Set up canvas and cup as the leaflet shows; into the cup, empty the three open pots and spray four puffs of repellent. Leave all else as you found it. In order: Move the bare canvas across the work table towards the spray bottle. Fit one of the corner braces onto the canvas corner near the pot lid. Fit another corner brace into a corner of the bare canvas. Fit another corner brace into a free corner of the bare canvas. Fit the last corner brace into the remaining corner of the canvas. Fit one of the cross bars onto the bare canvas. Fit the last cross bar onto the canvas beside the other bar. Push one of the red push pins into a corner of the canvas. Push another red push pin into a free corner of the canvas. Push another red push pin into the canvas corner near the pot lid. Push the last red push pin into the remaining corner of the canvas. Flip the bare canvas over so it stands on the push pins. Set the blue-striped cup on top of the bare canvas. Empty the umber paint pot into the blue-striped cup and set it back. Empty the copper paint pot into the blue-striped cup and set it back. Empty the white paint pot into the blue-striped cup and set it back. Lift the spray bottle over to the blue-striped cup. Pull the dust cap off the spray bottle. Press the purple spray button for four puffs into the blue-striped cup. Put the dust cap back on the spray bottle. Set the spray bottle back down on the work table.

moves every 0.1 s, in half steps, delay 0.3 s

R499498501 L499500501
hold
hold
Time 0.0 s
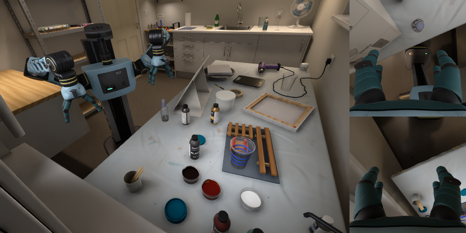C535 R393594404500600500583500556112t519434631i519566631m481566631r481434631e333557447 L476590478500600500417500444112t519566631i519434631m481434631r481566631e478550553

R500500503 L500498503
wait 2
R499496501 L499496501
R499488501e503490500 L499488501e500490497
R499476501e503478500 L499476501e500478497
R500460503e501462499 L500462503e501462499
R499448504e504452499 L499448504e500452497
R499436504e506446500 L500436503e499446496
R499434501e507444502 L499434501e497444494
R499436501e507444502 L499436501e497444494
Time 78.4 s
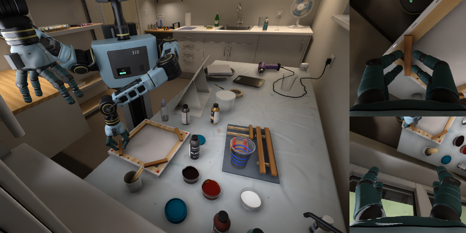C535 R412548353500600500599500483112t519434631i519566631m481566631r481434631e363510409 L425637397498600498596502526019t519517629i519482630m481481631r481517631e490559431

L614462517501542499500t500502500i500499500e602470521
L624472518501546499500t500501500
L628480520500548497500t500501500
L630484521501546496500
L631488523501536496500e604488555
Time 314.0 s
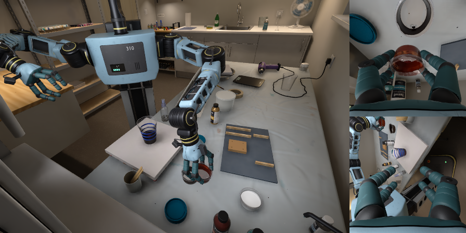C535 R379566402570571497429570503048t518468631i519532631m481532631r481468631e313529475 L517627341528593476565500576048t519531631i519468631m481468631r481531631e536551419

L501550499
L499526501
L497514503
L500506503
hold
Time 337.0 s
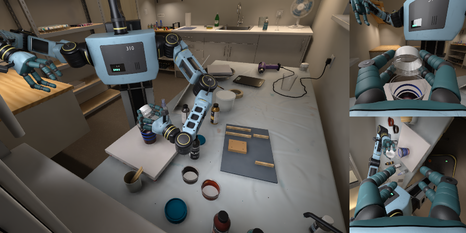C535 R379556402570571497429570503048t518468631i519532631m481532631r481468631e312529474 L463595400431478569571500571045t519530631i519468631m481467631r481532631e530583428

hold
hold
hold
hold
hold
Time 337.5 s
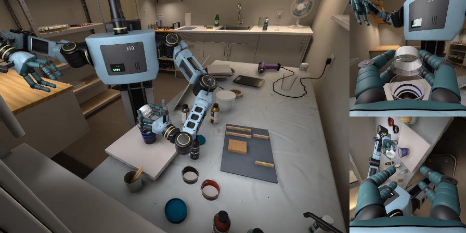C535 R379556402570571497429570503048t518468631i519532631m481532631r481468631e312529474 L463595400431478569571500571045t519530631i519468631m481467631r481532631e530583428

hold
hold
hold
hold
hold
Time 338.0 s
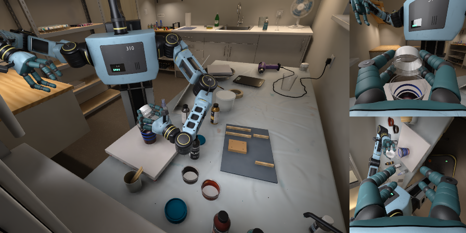C535 R379556402570571497429570503048t518468631i519532631m481532631r481468631e312529474 L463595400431478569571500571045t519530631i519468631m481467631r481532631e530583428

hold
hold
hold
hold
hold
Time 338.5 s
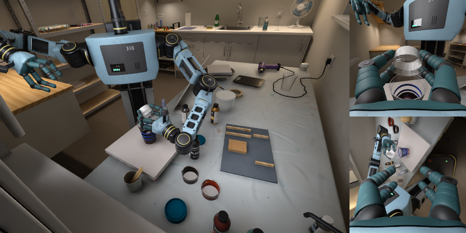C535 R379556402570571497429570503048t518468631i519532631m481532631r481468631e312529474 L463595400431478569571500571045t519530631i519468631m481467631r481532631e530583428

hold
L501498501
R501498501
Re497518491 L501496501e503514503
Re497532489 Le508524503
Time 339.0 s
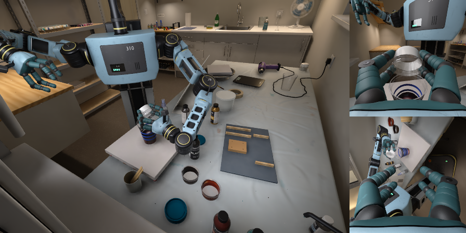C535 R379556402570571497429570503048t518468631i519532631m481532631r481468631e312529474 L463595400431478569571500571045t519530631i519468631m481467631r481532631e530583428

Re496544487 Le511532503
Re497546486 L500498503e514530500
Re496542484 L500500503e511528500
Re497536486 Le510524499
hold
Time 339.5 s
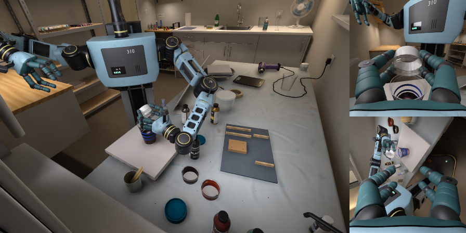C535 R379556402570571497429570503048t518468631i519532631m481532631r481468631e312533473 L463595400431478569571500570045t519530631i519468631m481467631r481532631e531586429

hold
hold
hold
L501500504496500496500
L500500506490500490500
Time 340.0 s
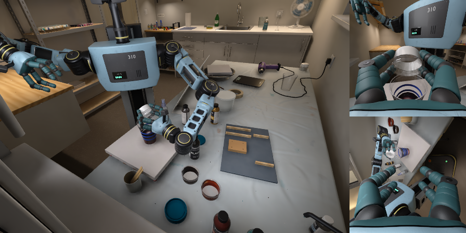C535 R379556402570571497429570503048t518468631i519532631m481532631r481468631e311539471 L463595400431478569571500570045t519530631i519468631m481467631r481532631e533590429

L497496508479500481500
R501500504 L494494511472500474500
L493494513468500470500
L491494514468500467500
L491496514466500466500
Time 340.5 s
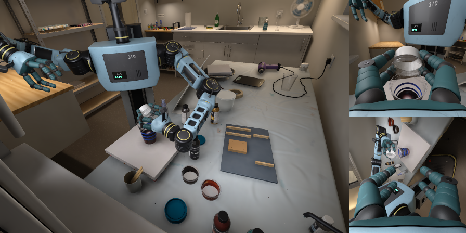C535 R379556402570571497429570503048t518468631i519532631m481532631r481468631e311539471 L462595401430487570571500570045t519530631i519468631m481467631r481532631e534589429

L489496514466500466500
L489498514466500466500
L487498515468500467500
L487496515466500468500
L487494515466500468500
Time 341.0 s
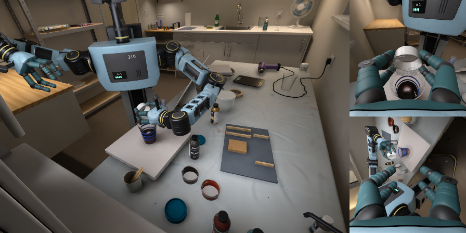C535 R379556402570571497429570503048t518468631i519532631m481532631r481468631e311539471 L460595403431520570571500570045t519530631i519468631m481467631r481532631e539581429

L487492515466500468500e513454493
L488490517466500466500e509456492
L489490514466500466500e503458489
L489490514466500466500e499462487
L489492514466500468500e499458487
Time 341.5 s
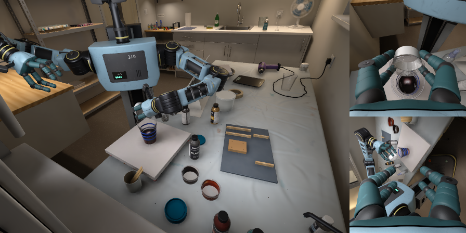C535 R379556402570571497429570503048t518468631i519532631m481532631r481468631e311539471 L457595406440552561571500570045t519530631i519468631m481467631r481532631e542574428

L490492515466500468500e493460484
L490494513466500468500
L491496511468500467500
L491498511468500467500
L494498511468500467500
